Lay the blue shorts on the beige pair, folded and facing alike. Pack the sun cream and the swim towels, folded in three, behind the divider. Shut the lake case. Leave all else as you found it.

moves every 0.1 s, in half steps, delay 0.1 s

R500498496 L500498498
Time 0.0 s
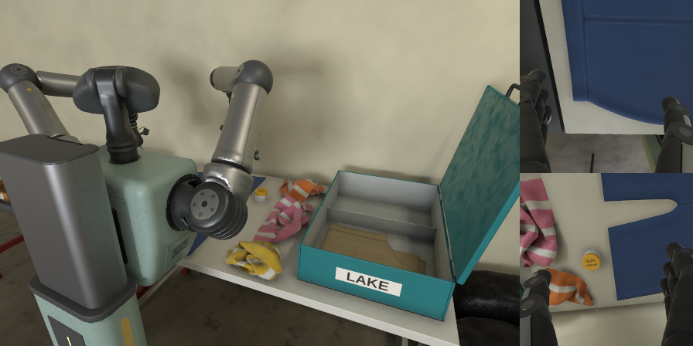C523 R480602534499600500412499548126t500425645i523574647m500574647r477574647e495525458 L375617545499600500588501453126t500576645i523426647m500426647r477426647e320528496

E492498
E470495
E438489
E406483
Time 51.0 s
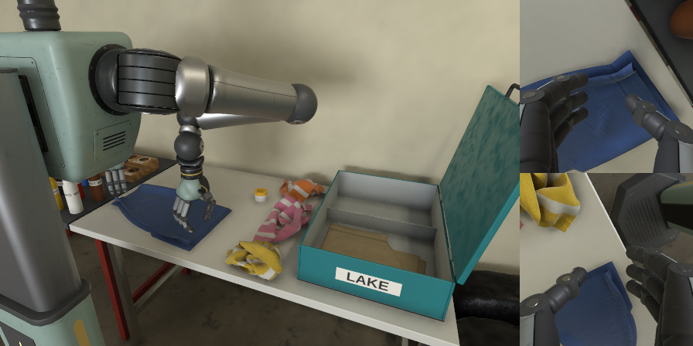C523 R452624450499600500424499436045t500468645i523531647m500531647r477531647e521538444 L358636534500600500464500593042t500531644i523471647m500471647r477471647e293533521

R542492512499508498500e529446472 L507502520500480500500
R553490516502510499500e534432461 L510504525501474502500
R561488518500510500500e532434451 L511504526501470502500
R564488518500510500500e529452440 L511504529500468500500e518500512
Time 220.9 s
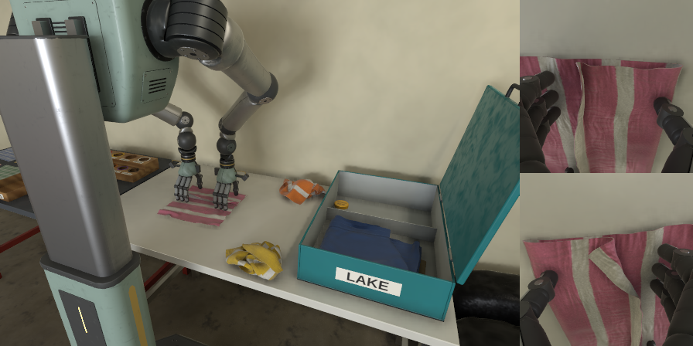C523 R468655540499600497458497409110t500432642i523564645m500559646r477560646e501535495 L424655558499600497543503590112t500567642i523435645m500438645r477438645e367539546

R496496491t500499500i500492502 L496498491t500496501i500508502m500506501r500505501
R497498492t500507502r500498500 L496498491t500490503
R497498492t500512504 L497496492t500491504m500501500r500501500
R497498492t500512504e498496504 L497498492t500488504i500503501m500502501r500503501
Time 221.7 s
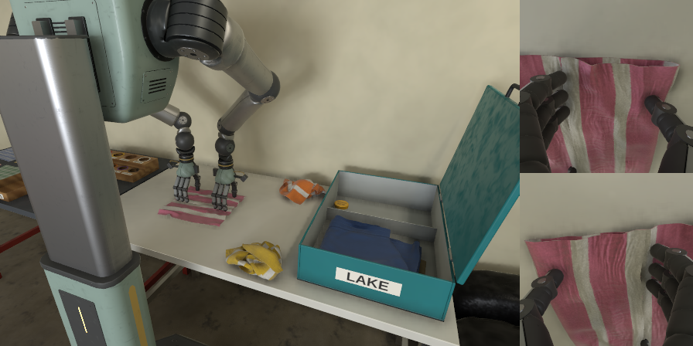C523 R466655537499600498458497409099t500441645i523556647m500557646r477556646e502534495 L423654555499600498543503590087t500553646i523449647m500449647r477449647e365539547

R498502489t500504501i500498500m500496501r500497500 L495502492t500498500i500501500m500502500r500502500
R499502491t500506501i500495501m500494501r500495501 L497500492m500503500
R496502491t500505500i500496500 L497500492i500503499m500503500r500503500
R496502491t500504500i500498500m500498500 L496500491t500498500
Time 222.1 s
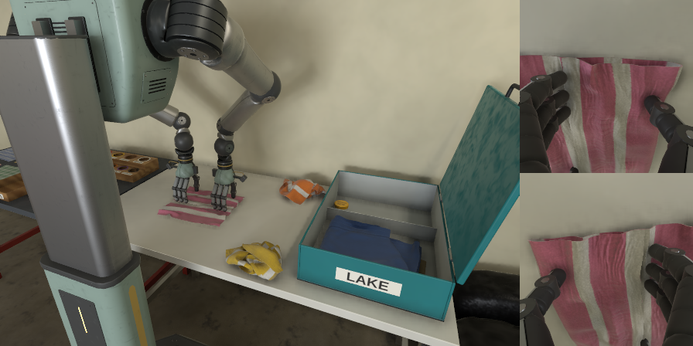C523 R466655536499600498458498409091t500443645i523554647m500552647r477552647e503535494 L422655554499600497543503590087t500554645i523449647m500449647r477450647e364539547

R498502489t500502500r500499500 L495500492
R498500489t500501500 L496500493i500501500r500501500
R496500491m500499500 L497500492m500501500
R496500491i500499500r500499500 L497500492
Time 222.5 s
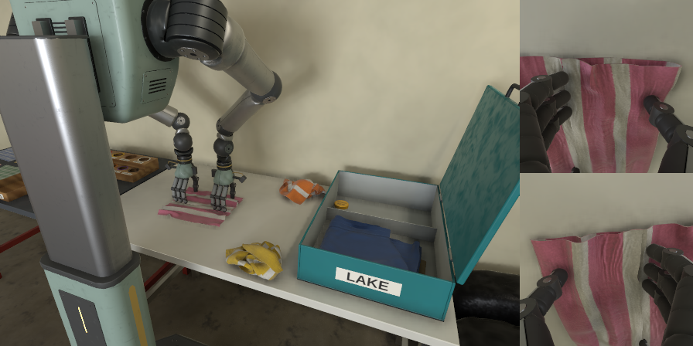C523 R465655535499600497458497409089t500445645i523553647m500551647r477551647e503535494 L421655553499600497543503590085t500554645i523450647m500451647r477451647e363539547

R496500491 L497500492i500501500
Lm500501500
hold
L498500497r500501500
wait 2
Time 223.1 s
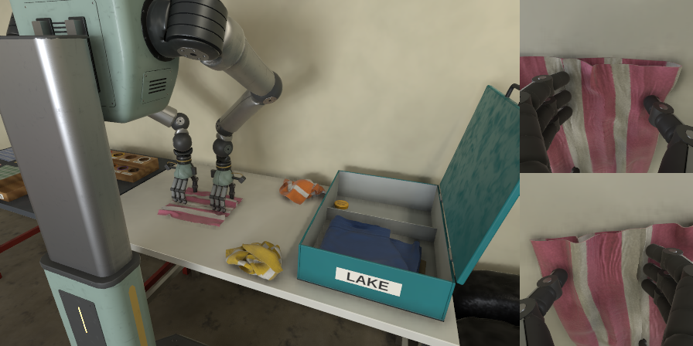C523 R465655534499600497458497409088t500445645i523552647m500551647r477550647e504535494 L421655552499600497543503590084t500554645i523451647m500452647r477452647e362539546

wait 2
R501484497 L499482498
R499464496 L498464497
R499452491t500499500i500502500m500503500r500504500 L495452496i500498500m500497500r500497500
R497448485t500497500i500504500m500505500r500506500 L492450491t500503500i500494500m500494500r500493500
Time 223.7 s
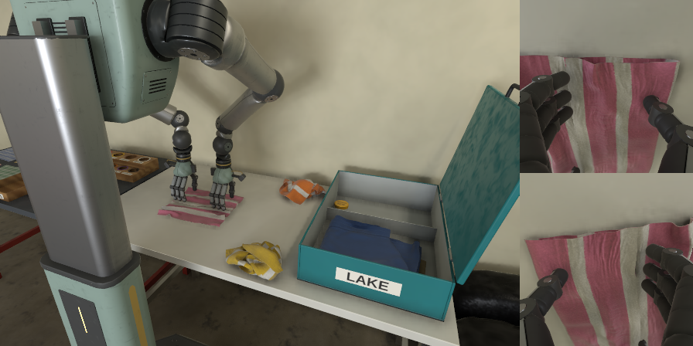C523 R465651533499600497458497409088t500445645i523552647m500551647r477550647e506533494 L421651552499600497543503590084t500553645i523451647m500452647r477452647e361538548

R497454481 L490454492t500505500i500493500m500493500r500492500
R498466482 L492466491
R498482489 L494482494
hold
